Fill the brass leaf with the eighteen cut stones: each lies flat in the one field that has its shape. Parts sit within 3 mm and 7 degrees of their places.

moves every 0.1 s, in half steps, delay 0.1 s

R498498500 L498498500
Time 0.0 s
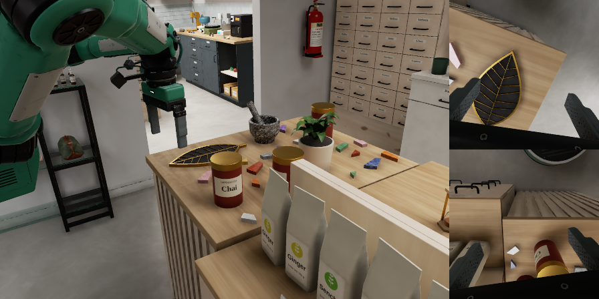C525 R463580435500600500438500578110e454499346 L436589545500600500437500578110e353545586

B501499496
B503498485
R498498498 B506496470
L499500496 B509495456
B512493444
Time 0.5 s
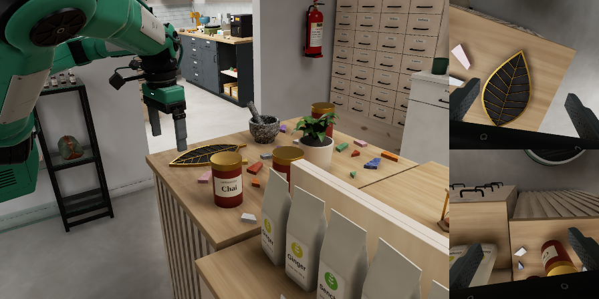C525 R465580426501600500444500583110e450499338 L447589538500600500443501582110e367545584

B514491434
B515490428
B515490424
B515490425
B514490428
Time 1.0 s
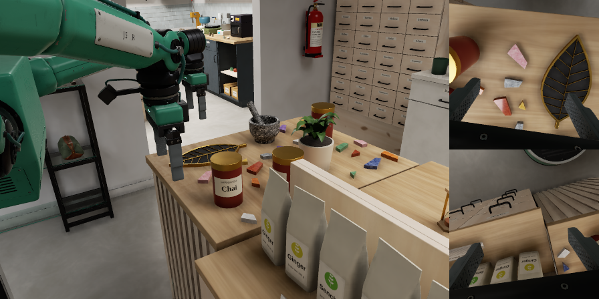C525 R468580394500600500467500594110e430499313 L479590506500600500466500594110e413545572

B513491437
L496498503 B511493446
B509495458
B505497473
B502498488
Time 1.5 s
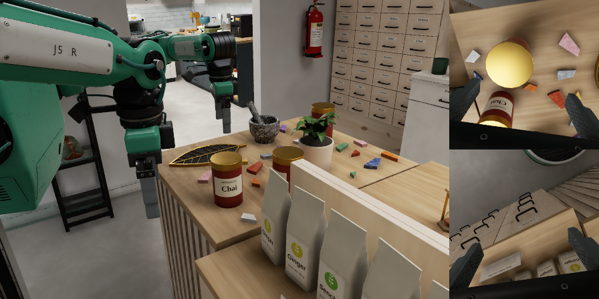C525 R465580372500600500484500599110e413499299 L495589481500600500483500599110e442545557

hold
hold
hold
hold
L507500515500482500474
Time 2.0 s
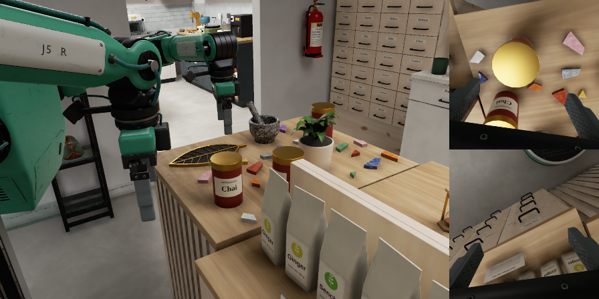C525 R465580371500600500484500599110e413499299 L495589480500600500484500599110e442545557

L514506532500460500500
L524534555500434500500
L530566568500416500500
L538584579500404498500
L540590580500398498500
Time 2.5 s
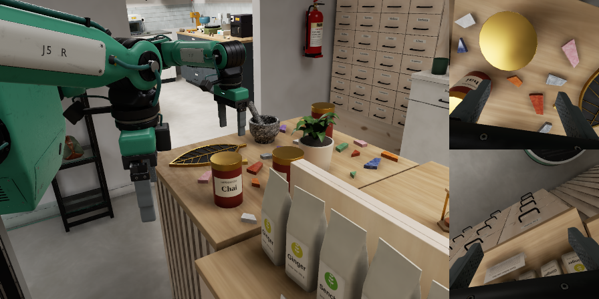C525 R465580371500600500484500599110e413499299 L502601494500600500431500572084e439551562

L541590582500396500500
L538590581502396500500e490536512
L538588581502398500500
L538590581502398498500
L538586577502402498500
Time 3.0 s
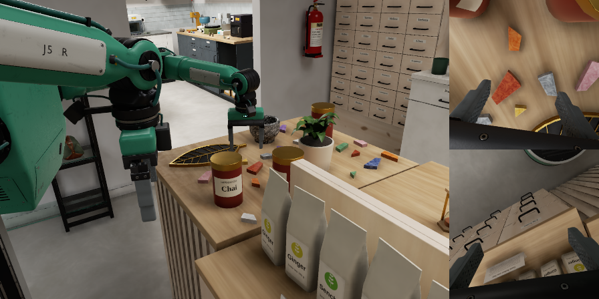C525 R465580371500600500484500599110e413499299 L514625515500600500401500487084e436561566

L534580569502410498500
L523564549500436498500
L510546525500466498500
L503524508
L500506500502498500500
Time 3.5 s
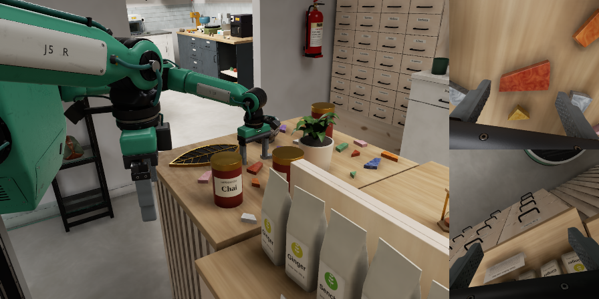C525 R465580372500600500484500599110e413499299 L519641526500600500419500442084e436569565

hold
L498496498500500500500
L498500500
L498514498
L497528496
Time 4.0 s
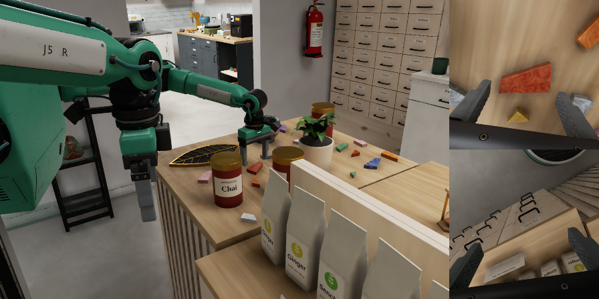C525 R465580372500600500484500599110e413499299 L519641526500600500419500442084e436569565

L497526496
L498514500
hold
hold
L498498500500498500460
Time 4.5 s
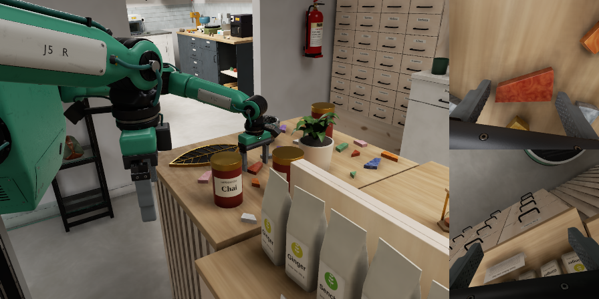C525 R465580372500600500484500599110e413499299 L519646525500600500419500442084e436571564

L498498500500498500460
L498498500500500500460
L498498500500500498490
L498498500500500498490
L498498500500500500490
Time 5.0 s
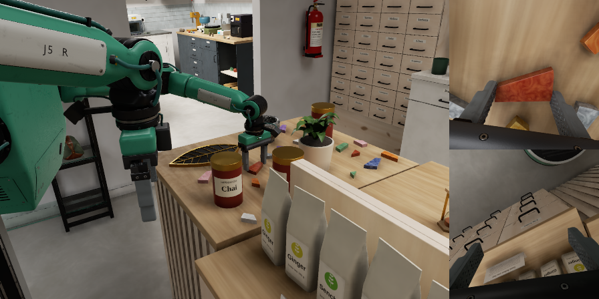C525 R465580372500600500484500599110e413499299 L519645525500600500419500441069e436571564

hold
hold
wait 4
L496496499
hold
L496496501
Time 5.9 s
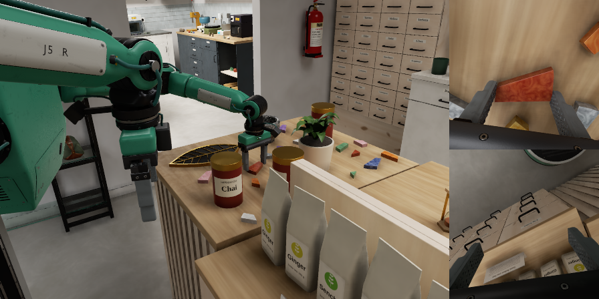C525 R465580372500600500484500599110e413499299 L519645525500600500419500441069e436571564

hold
hold
L496474501500502500500
L489452506500508500500
L468448524500530500500
L443462544498554500500
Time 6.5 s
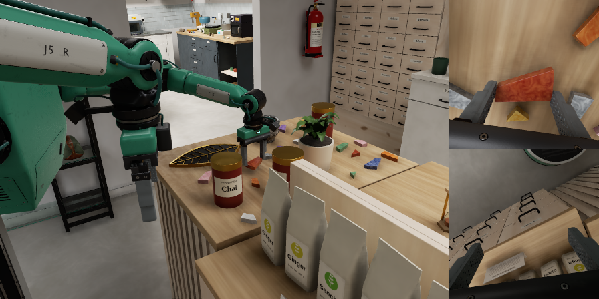C525 R465580371500600500484500599110e413499299 L517638527500600500414500449069e433568568

L420472567498578500500
L404480578498594502500e411482572
L395486583498602502500e404478569
L395488583498604502500
L397488583498604502500
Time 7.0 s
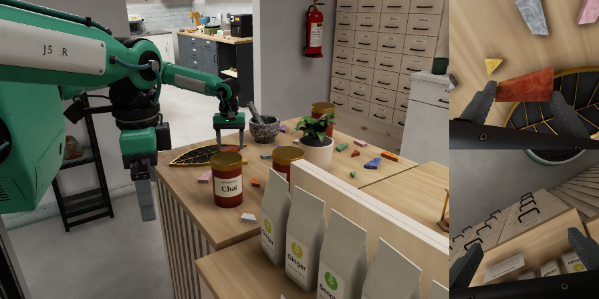C525 R465580372500600500484500599110e413499299 L493633547500600500404500528069e410563586

L400490580498600502500
L409498571498590502500
L423508558500576502500
L448522539500552502500
L473530521500528502500
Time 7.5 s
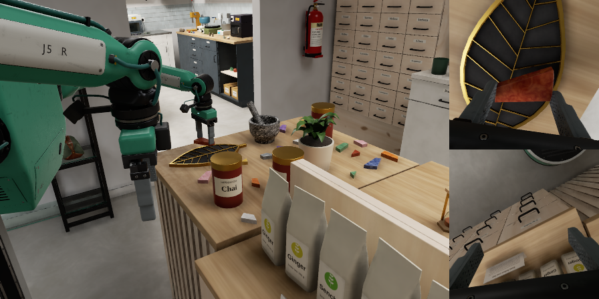C525 R464580372500600500484500599110e413499299 L472635563499600500447500585069e387562595

L491522508500512500500
hold
L498496498
hold
hold
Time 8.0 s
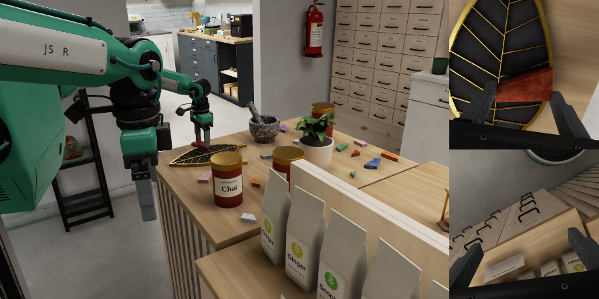C525 R465580372500600500484500599110e413499299 L471638565499600500452500588069e386563595

hold
L500498498
hold
L500498498
hold
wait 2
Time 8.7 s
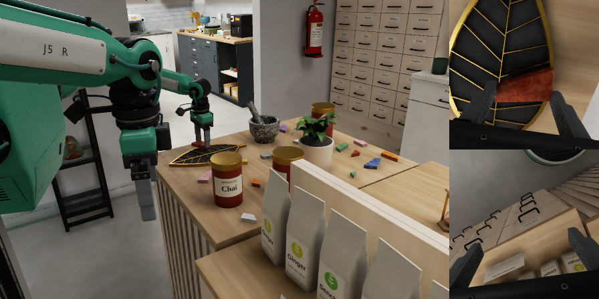C525 R465580372500600500484500599110e413499299 L472638564499600500452500588069e386563595

L498510500500498502500
L500522500501498504500
L500524500
L500518500
L498510498
L496504499500500500510
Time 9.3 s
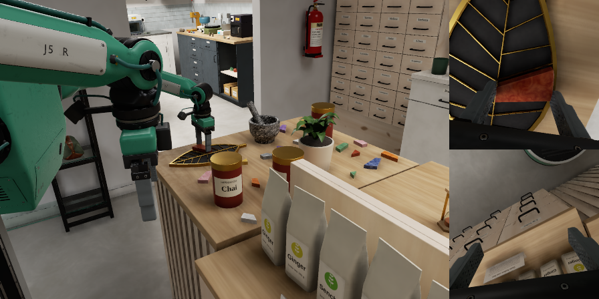C525 R465580372500600500484500599110e413499299 L472643565497600500451499587069e388564594

L498500498500500500509
hold
hold
hold
hold
hold
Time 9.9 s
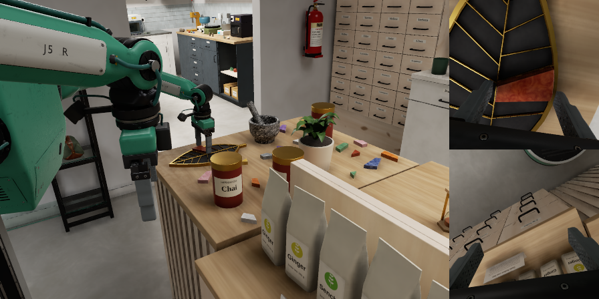C525 R465580372500600500484500599110e413499299 L472643565497600500451499587078e388565594

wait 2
L499474496
L504450489500504500488e506484499
L518448462500512498500e527484493
L535462431500522498500e554490485
L550476402500530498500e579498474
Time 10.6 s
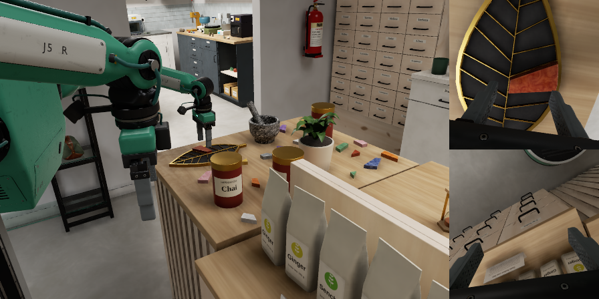C525 R464580372500600500484500599110e413499299 L475635557498600500458499591066e393562593

L561482386500534498500
L562496378500536498500
L562506380500536498500
L558516388499534496500
L548522404499530496500
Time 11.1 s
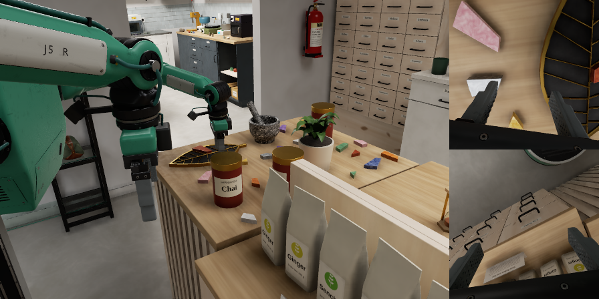C525 R465580372500600500484500599110e413499299 L492635527499600500488500599066e417564581

L531532436500522498500
L516534465500512498500
L506524489
L500508498
hold
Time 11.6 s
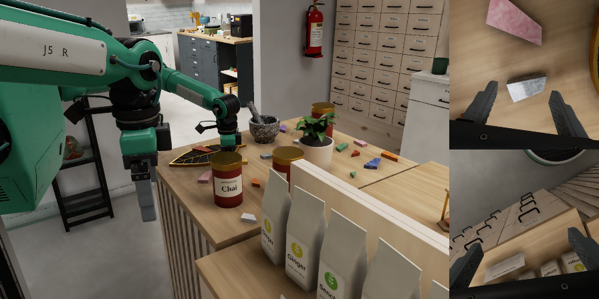C525 R465580372500600500484500599110e413499299 L497641518501600500499500600066e425568575

hold
hold
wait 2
L496498503
hold
hold
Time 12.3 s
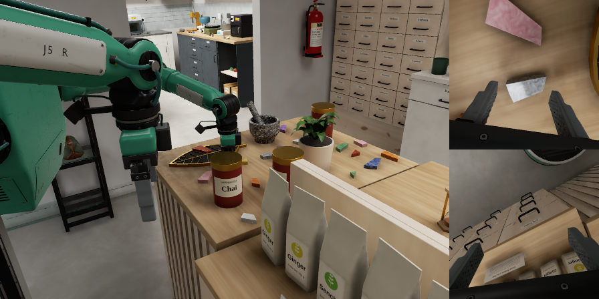C525 R465580372500600500484500599110e413499299 L496641518501600500499500600066e425568576

hold
L498512498
L498524498500498500500
L498522500
L498512502
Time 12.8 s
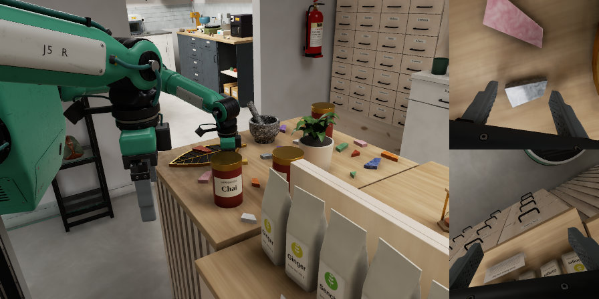C525 R465580372500600500484500599110e413499299 L496645518501600500498500600066e425569575

L498504500
hold
L498498500500500500460
L498498500500500500460e504496497
L498498500500500500460e504496497
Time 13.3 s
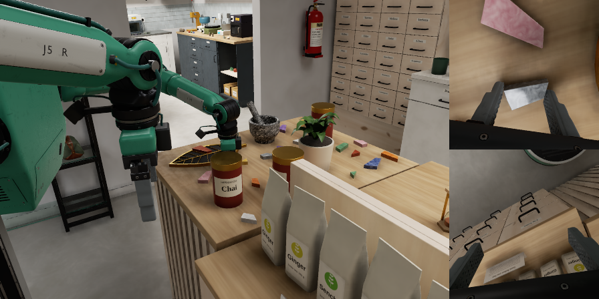C525 R465580372500600500484500599110e413499299 L496645518500600500498500600051e425569575

L498498500500500500490e504496497
L498500500500500500490
L498498500500500500490
hold
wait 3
L496474501500498500500
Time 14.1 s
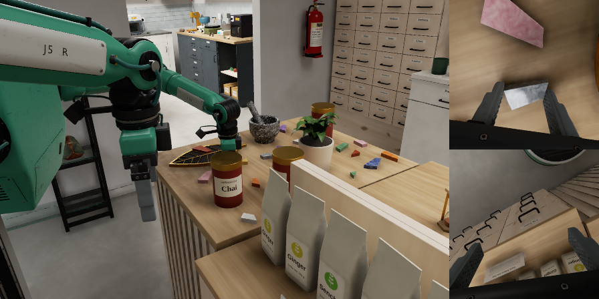C525 R465580372500600500484500599110e413499299 L497645518500600500498500600051e425569575

L494452503500492500500
L486448513500468500500
L475464521500440500500
L467480530500416500500
L463488535500404498500
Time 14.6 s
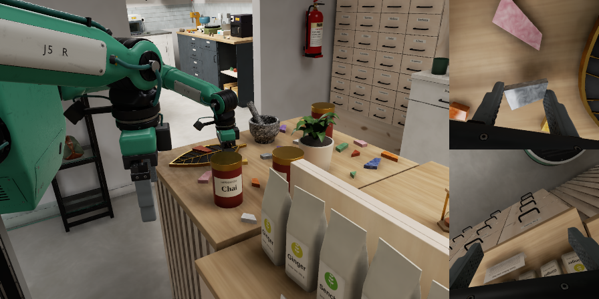C525 R465580371500600500484500599110e413499299 L493637521500600500469500595051e420565579

L460494537502398500500
L460494537500398500500e460496525
L461494535500396500500e461496523
L461492535500394500500e457498524
L459494535500398500500e457500522
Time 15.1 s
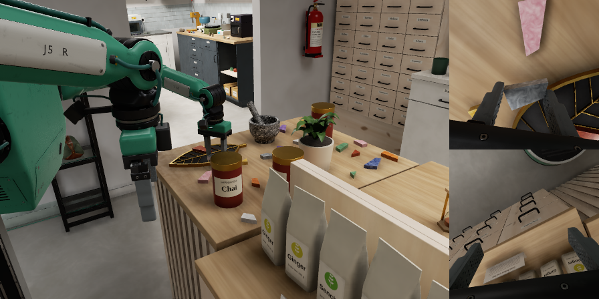C525 R465580372500600500484500599110e413499299 L484635531500600500405500532051e408565586

L460494537500398500500e455496522
L461494535500396500500e457496520
L461494535502394500500e458498517
L462494537502396500500e454496518
L459494535500396500500
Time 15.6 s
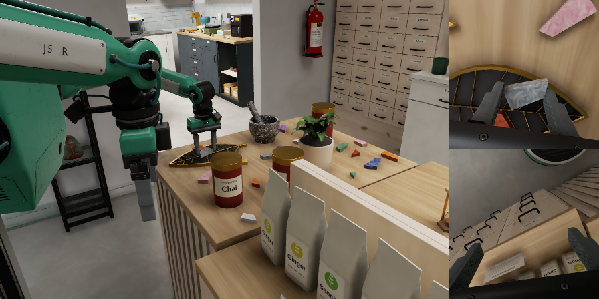C525 R465580372500600500484500599110e413499299 L474634540500600501417500444051e396564592

L461492535500396498500
L461494535500396498500
L461494535500396500500
L461494535500398500500
L465498532500408500500
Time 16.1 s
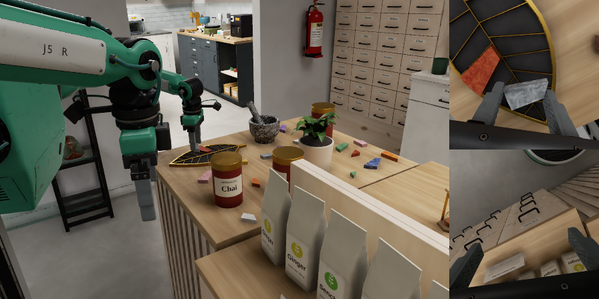C525 R465580372500600500484500599110e413499299 L464633550500600500496500400051e382563596

L470506527500422500500
L479522518500446500500e480500503
L487532508502468500500e496502501
L494524503502486500500e504502499
L496508501500496500500
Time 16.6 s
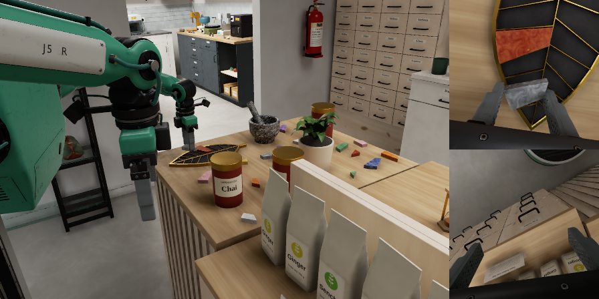C525 R465580372500600500484500599110e413499299 L459638555500600500547500412051e377564597

L498498498
hold
hold
hold
hold
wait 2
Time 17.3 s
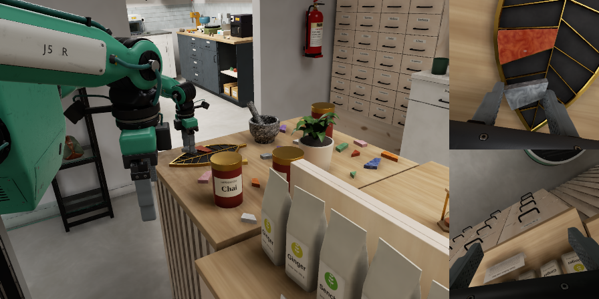C525 R465580372500600500484500599110e413499299 L459638555500600500547500412051e377564597

L497510496
L497522496500498498500
L498524498
L498518500
L498510500
L498502498500500500510
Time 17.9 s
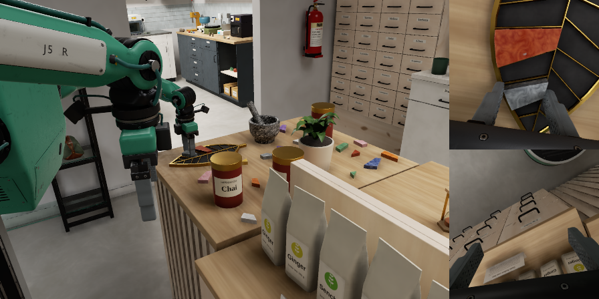C525 R465580372500600500484500599110e413499299 L459643555501600500548499412051e378565597

L498498498500500500509
hold
hold
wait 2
L500476498
L503456491500496500482
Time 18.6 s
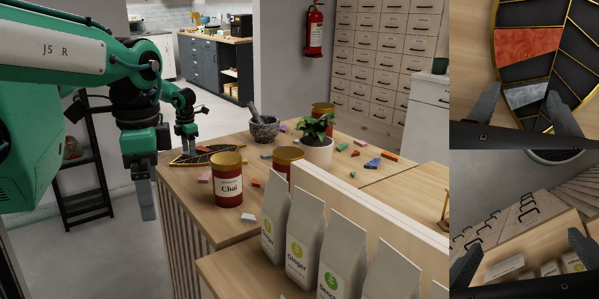C525 R465580372500600500484500599110e413499299 L458643555501600500548499412060e377565597

L513450467500484500500
L524462439500470500500
L539472410500456500500
L547484394500446500500e601508472
L549498386500442500500e611514462
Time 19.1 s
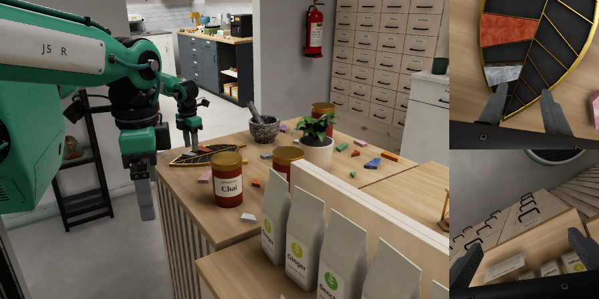C525 R465580372500600500484500599110e413499299 L465634541501600500568499427042e392565593

L547510386500442500500e608520457
L541520396500446500500e598524455
L533524411500454500500e584522455
L522530441500468500500
L511532470500482500500
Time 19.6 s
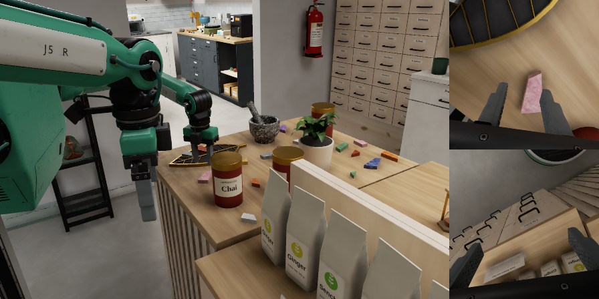C525 R465580372500600500484500599110e413499299 L476638515500600500594500465042e414570582

L502522489
hold
hold
hold
hold
